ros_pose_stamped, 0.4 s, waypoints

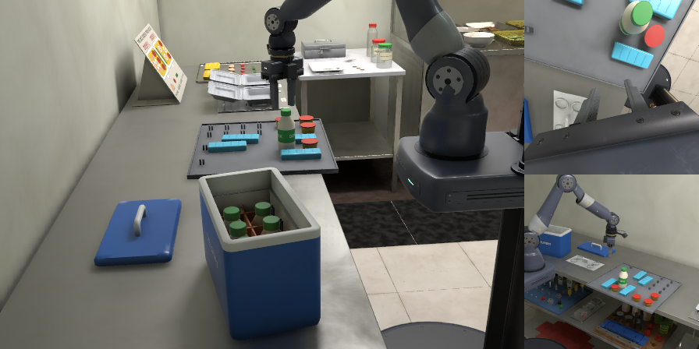R 423 -301 188, 0 0 -100, -84 -54 0, 44. Base. Camera 541 1224 629, -3 -92 -39, -100 5 -4
pose: {position: {x: 0.4234, y: -0.3012, z: 0.1883}, orientation: {x: -0.877, y: 0.480, z: 0.000, w: 0.002}}
gripper: {position: 0.0435}
base: {forward: 0.0000, left: 0.0000, turn_left: 0.000}

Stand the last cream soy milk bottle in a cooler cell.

pose: {position: {x: 0.4090, y: -0.4201, z: 0.1684}, orientation: {x: -0.790, y: 0.613, z: 0.000, w: -0.001}}
base: {forward: 0.0000, left: -0.0001, turn_left: 0.000}
